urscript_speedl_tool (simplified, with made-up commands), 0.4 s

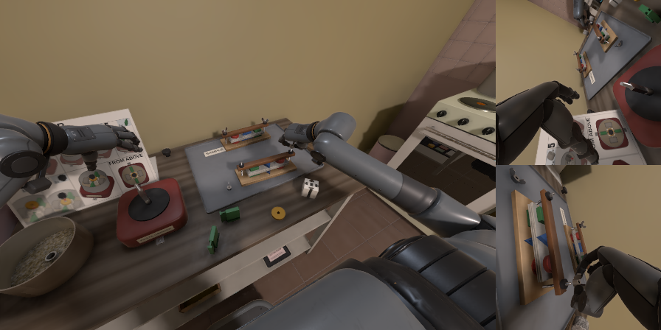R 172 406 523, 16 86 49, -85 -14 52, 3, tips 16 31 107, 25 57 109, 6 44 65, -14 43 58. L -371 312 353, -30 86 42, -73 8 -67, 96, tips 17 13 122, 29 -106 123, 6 -107 125, -18 -107 121. Base. Camera 509, 0 70 71, 100 0 0

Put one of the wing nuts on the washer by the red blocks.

right: speedl(in_tool([0.004, -0.002, 0.002, 0.00, 0.00, 0.00]), a=5)
right: rq_move(254)
right: set_thumb([0.000, -0.005, 0.001])
right: set_index([0.000, 0.005, 0.002])
right: set_middle([0.000, 0.000, 0.003])
right: set_ring([0.000, -0.003, 0.006])
left: speedl(in_tool([0.000, 0.000, 0.000, 0.00, 0.00, 0.00]), a=5)
left: rq_move(0)
left: set_thumb([0.000, 0.000, 0.000])
left: set_index([0.000, 0.000, 0.000])
left: set_middle([0.000, 0.000, 0.000])
left: set_ring([0.000, 0.000, 0.000])
set_base([0.000, 0.000, 0.000])
